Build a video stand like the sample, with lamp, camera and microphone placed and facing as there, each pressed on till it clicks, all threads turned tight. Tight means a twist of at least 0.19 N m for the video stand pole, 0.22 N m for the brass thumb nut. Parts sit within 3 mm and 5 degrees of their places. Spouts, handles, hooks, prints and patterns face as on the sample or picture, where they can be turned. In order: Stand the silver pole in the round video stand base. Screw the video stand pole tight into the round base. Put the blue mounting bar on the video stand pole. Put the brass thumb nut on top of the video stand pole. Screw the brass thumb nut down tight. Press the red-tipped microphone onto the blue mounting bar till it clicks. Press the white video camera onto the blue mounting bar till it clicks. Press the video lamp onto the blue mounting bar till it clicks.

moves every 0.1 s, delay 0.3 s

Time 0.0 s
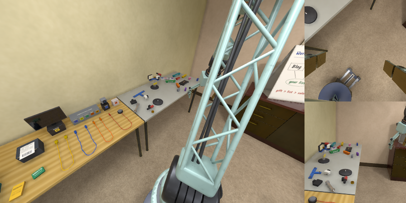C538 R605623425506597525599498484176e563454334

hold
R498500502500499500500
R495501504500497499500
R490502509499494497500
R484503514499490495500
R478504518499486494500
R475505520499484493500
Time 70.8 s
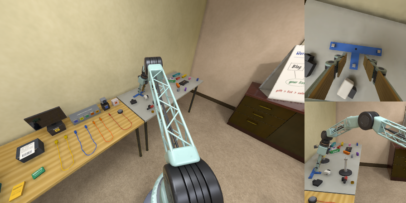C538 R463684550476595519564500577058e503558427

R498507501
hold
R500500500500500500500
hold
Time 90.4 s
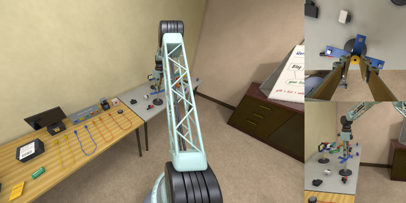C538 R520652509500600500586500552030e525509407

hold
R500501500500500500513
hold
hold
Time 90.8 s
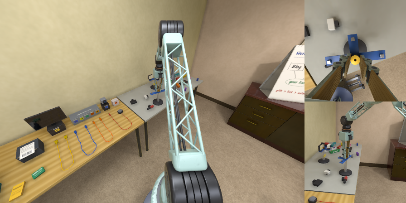C538 R520652509500600500597500522030e525509407

hold
R500499500500498500500
R500499500500486500500
R500500500500470500500
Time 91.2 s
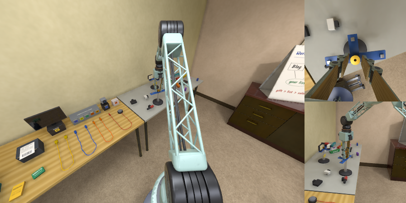C538 R520652509500600500598500522043e525510407

R500500500500461500500
R500500500500460500500
R500500500500460500500
R500500500500460500500
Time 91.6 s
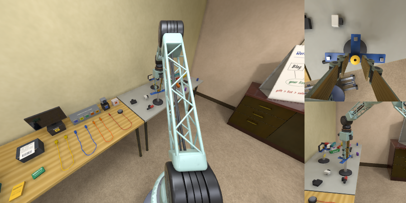C538 R520652509500600500590500543043e525509407

R500500500500460500500
R500500500500460500500
R500500500500460500500
R500500500500461500500
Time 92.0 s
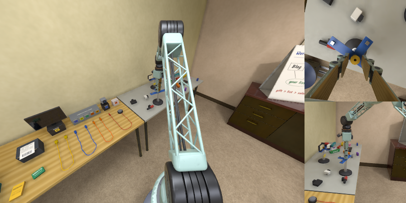C538 R520652509500600500549500587043e525509407

R500500500500460500500
R500500500500460500500
R500501500500460500500
R500500500500460500500
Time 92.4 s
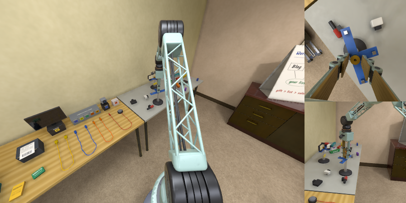C538 R520652509500600500490500600043e525509407

R500500500500460500500
R500500500500460500500
R501500500500460500500
R500500500500460500500
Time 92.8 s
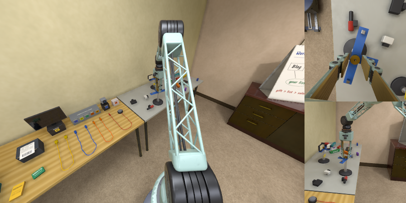C538 R520652509500600500435500576043e525509407

R500500500500461500500
R500500500500461499500
R500500500500460499500
R499500500500460500500
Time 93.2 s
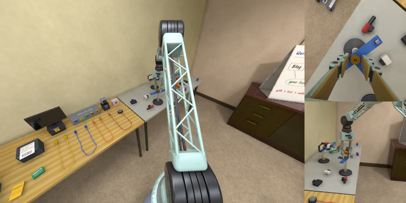C538 R520652509500600500403500525043e525509407

R500500500499460500500
R501500500500460500500
R500500500500461500500
R500499500500461500500
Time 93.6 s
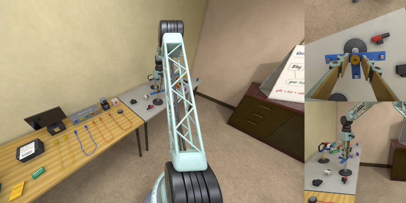C538 R520652509500600500406500465043e525509407

R500500501500460500500
R500501500500460500500
R500500500500460500500
R500500500500460500500
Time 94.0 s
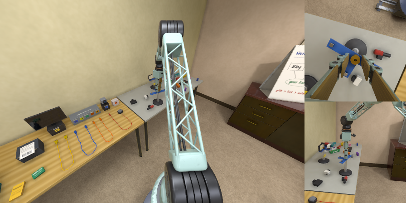C538 R520652509500600500443500418043e525509407

R500500500500460500500
R500500500500460500500
R500500500500461500500
R500500500500461500500
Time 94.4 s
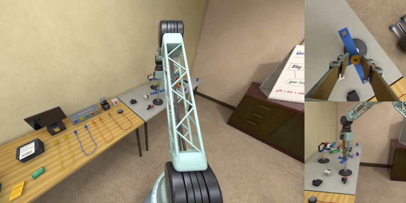C538 R520652509500600500501500400043e525509407

R500500500500460500500
R500500500500460500500
R500500500500460500500
R500500500500463500500
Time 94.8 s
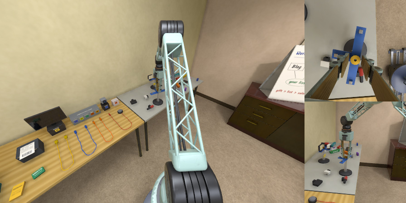C538 R520652509500600500557500418043e525509407

R500500500500477500500
hold
hold
R500500500500500500460
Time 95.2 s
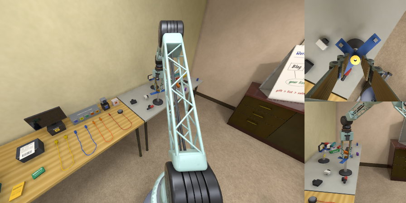C538 R520652509500600500591500459043e525509407

R500500500500500500460
R500500500500500500460
R500500500500500500463
hold
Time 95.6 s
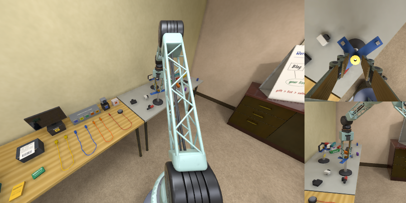C538 R520652509500600500596500471043e525509407

hold
R500500500500503500500
R500500500500517500500
R500500500500532500500
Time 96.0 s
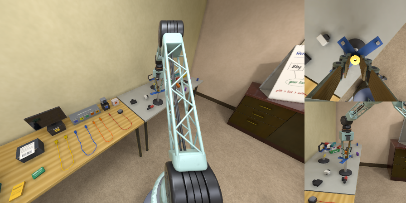C538 R520652509500600500596500471030e525509407

R500500500500539500500
R500500500500540500500
R500500500500540500500
R500500500500540500500
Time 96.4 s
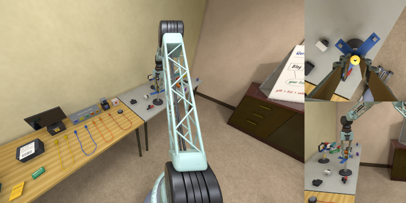C538 R520652509500600500586500448030e525509407

R500500500500540500500
R500500500500540500500
R500500500500540500500
R500500500500540500500
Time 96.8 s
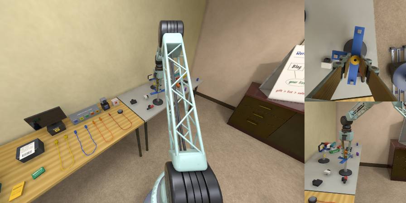C538 R520652509500600500540500408030e525509407

R500500500500540500500
R500500500500539500500
R500500500500539500500
R500500500500540500500
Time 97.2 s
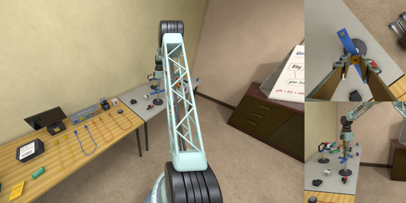C538 R520652509500600500480500402030e525510407

R500500501500540500500
R500500501500540500500
R500500500500540500500
R500500500500540500500
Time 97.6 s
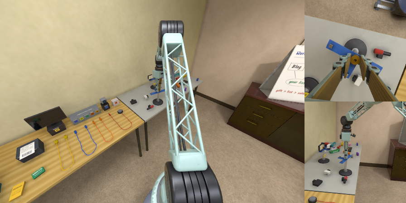C538 R520652509500600500428500430030e525510407

R500500501500540500500
R500500501500540500500
R500500501500540500500
R500500501500539500500
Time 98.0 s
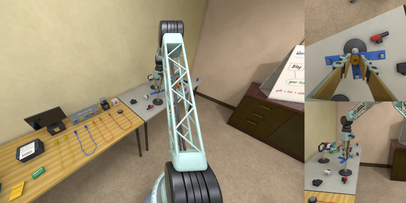C538 R520652509500600500401500484030e525510407

R500500501500540499500
R500500501500540499500
R501500500500540500500
R501500500500540500500
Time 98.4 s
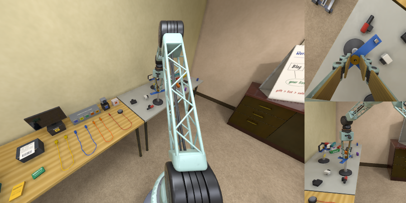C538 R520652509500600500410500543030e525510407

R500500500500540499500
R500500501500539499500
R501500500500540500500
R501500500500540500500
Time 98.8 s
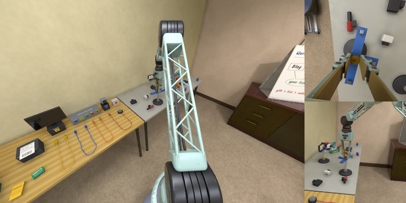C538 R520652509500600500451500587030e525509407

R501500500500540499500
R500500500500540500500
R500500500500540500500
R501500500500539500500
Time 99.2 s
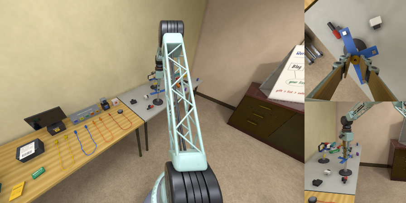C538 R520652509500600500510500600030e525509407

R501500500500540500500
R501500500500540500500
R500500500500540500500
R500500500500535500500
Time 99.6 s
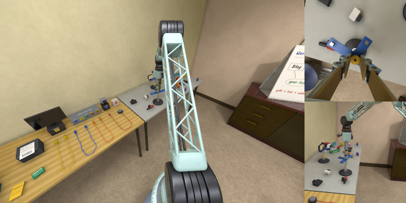C538 R520652509500600500565500576030e525509407

R500500500500520500500
hold
hold
R500500500500500500513
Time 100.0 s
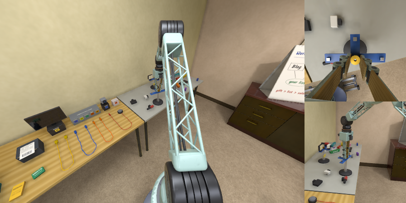C538 R520652509500600500596500528030e525509407

hold
hold
hold
hold
hold
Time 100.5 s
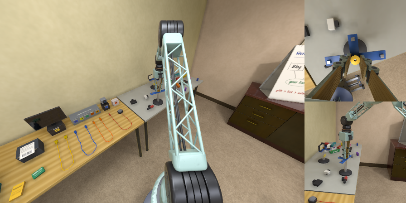C538 R520652509500600500597500523030e525509407

R500500500500499500500
R500500500500488500500
R500500500500472500500
R500500500500462500500
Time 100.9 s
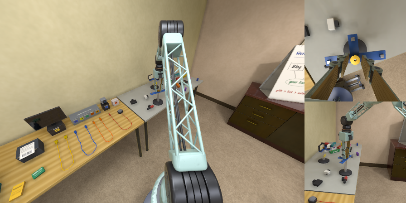C538 R520652509500600500597500523043e525509407

R500500500500459500500
R500500500500460500500
R500500500500460500500
R500500500500460500500
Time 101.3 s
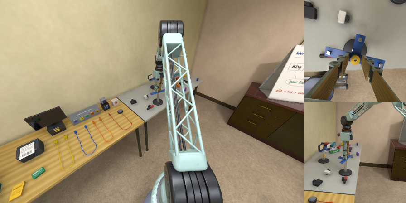C538 R520652509500600500579500562043e525509407

R500500500500460500500
R500500500500460500500
R500500500500461500500
R500500500500461500500
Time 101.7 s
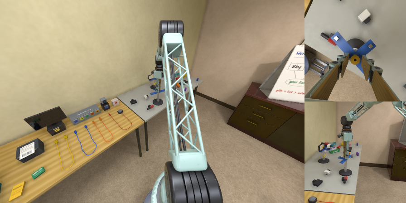C538 R520652509500600500529500596043e525509407

R500500500500460500500
R500500500500460499500
R500500500500460499500
R500500500500460500500
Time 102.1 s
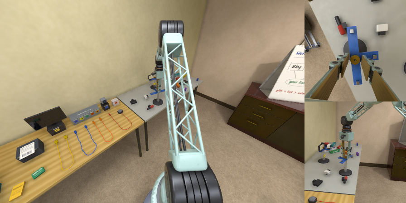C538 R520652509500600500469500595043e525509407

R501500500499460500500
R501500500499460500500
R500500500500460500500
R500500500500461500500
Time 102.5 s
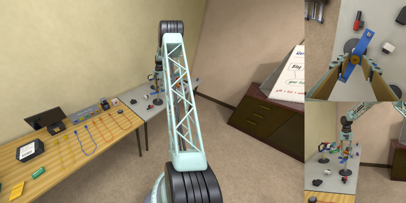C538 R520652509500600500420500560043e525509407

R500500500500461500500
R500501500500460500500
R500499500500460500500
R500499500500460500500
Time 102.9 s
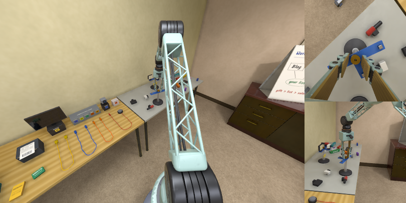C538 R520652509500600500400500504043e525510407

R500500500500460500500
R500500500500460500500
R500500500500461500500
R500501500500461500500
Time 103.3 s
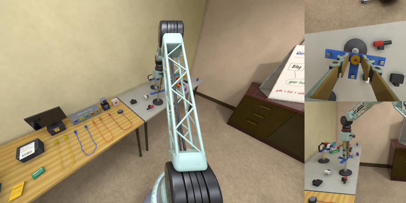C538 R520652509500600500416500446043e525510407

R500500500500460500500
R500500500500460500500
R500500500500460500500
R500500500500460500500
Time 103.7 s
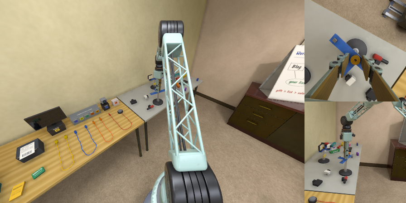C538 R520652509500600500462500408043e525509407

R500500500500460500500
R500500500500461500500
R500500500500461500500
R500500500500460500500
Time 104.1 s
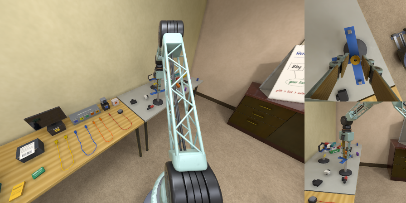C538 R520652509500600500522500403043e525509407

R500500500500460500500
R500500500500460500500
R500500500500462500500
R500500500500476500500
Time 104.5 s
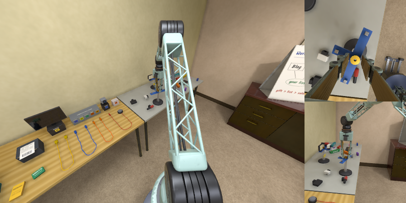C538 R520652509500600500574500433043e525509407

R500500500500491500500
hold
R500500500500501500460
R500500500500501500460
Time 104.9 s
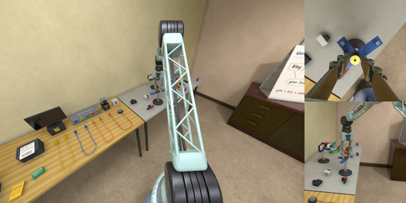C538 R520652509500600500596500471043e525509407

R500500500500500500460
hold
R500500500500500500466
R500500500
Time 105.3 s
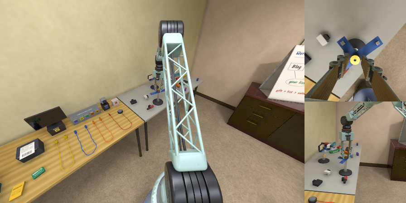C538 R520652509500600500596500471040e525509407

R500500500500502500500
R500500500500516500500
R500500500500531500500
R500500500500538500500
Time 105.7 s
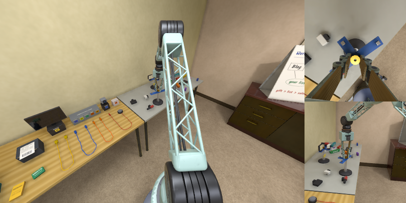C538 R520652509500600500596500471030e525509407

R500500500500540500500
R500500500500540500500
R500500500500540500500
R500500500500540500500
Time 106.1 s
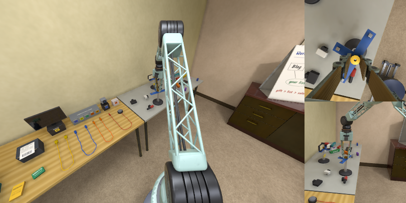C538 R520652509500600500573500432030e525510407

R500500500500540500500
R500500500500540500500
R500500500500540500500
R500500500500540500500
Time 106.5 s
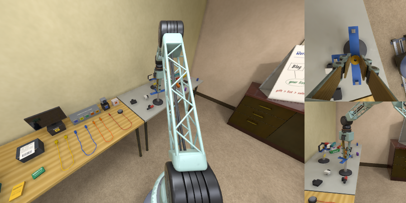C538 R520652509500600500520500402030e525510407

R500500500500540500500
R500500500500540500500
R500500500500540500500
R500500500500540500500
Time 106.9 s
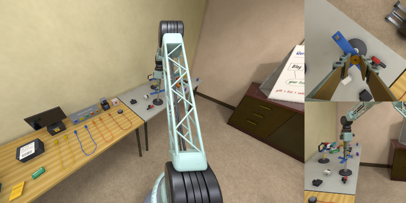C538 R520653509500600500460500408030e525510407

R500500500500539500500
R500500500500539500500
R500500500500540500500
R500500501500540500500
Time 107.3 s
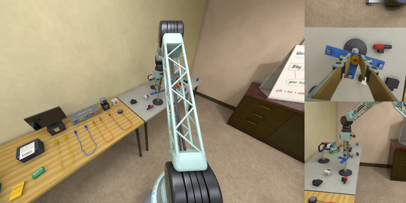C538 R520653509500600500415500447030e525510407

R500500501500540500500
R500500500500540499500
R500500500500540499500
R500500500500540500500
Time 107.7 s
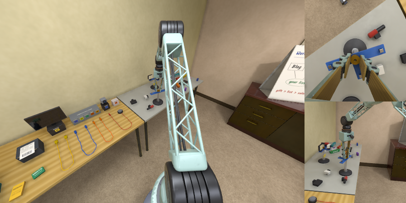C538 R520653509500600500400500505030e525510407

R501500500500540500500
R500500500500540499500
R500500500500540499500
R500500500500540500500
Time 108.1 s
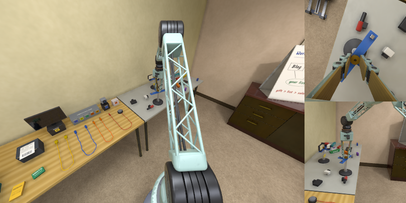C538 R520653509500600500421500562030e525510407

R501500500500539500500
R501500500500540499500
R501500500500540500500
R500500500500540500500
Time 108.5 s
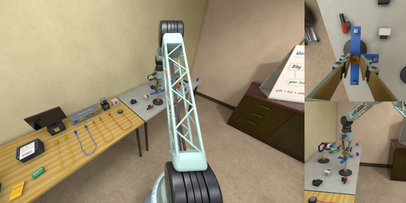C538 R520653509500600500471500596030e525509407

R500500500500540499500
R500500500500540500500
R501500500500540500500
R501500500500540500500
